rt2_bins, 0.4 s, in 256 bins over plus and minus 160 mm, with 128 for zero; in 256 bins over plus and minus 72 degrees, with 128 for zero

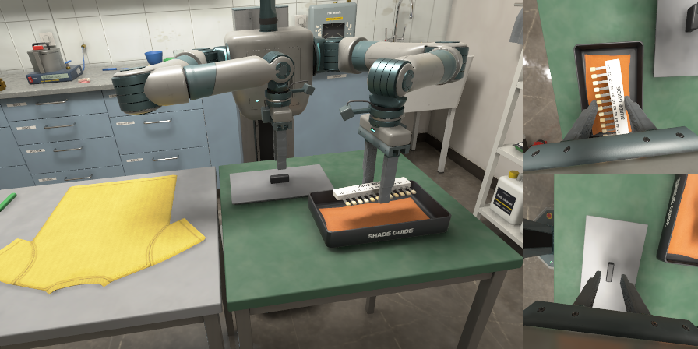R 461 -59 84, 0 0 -100, 100 -5 0, 46. L 683 120 91, 0 0 -100, -100 -5 0, 63. Base. Camera 1315 -240 524, -87 13 -48, 17 98 -5

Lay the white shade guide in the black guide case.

0 128 128 128 128 128 128 163 127 130 123 128 128 125 136 128 128 128
